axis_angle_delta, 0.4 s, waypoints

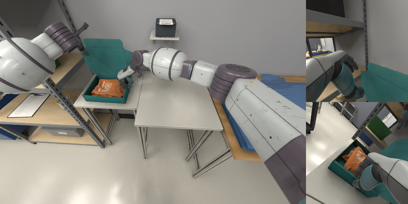R 835 182 60, 15 1 -99, 6 100 1, 5, tips 22 46 153, 30 71 154, 6 71 155. L 877 419 304, 61 1 -79, -46 -81 -36, 68, tips 21 -14 153, 30 -102 154, 6 -102 154. Base. Head 0 48. Camera 217 0 584, 67 0 -74, 0 -100 0

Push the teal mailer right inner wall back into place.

right position: -0.1 -0.9 0.0; rotation: 0.09 0.34 0.94 0.6; gripper: 0.0; thumb: 0.1 1.4 -0.4; index: -0.1 -0.8 -0.3; middle: 0.0 -0.5 -0.2
left position: 0.2 0.1 -0.1; rotation: -0.59 -0.14 0.80 4.2; gripper: 7.2; thumb: 0.0 0.2 0.0; index: 0.0 -0.2 0.0; middle: 0.0 -0.2 0.0
base: 0.0 0.0 0.0
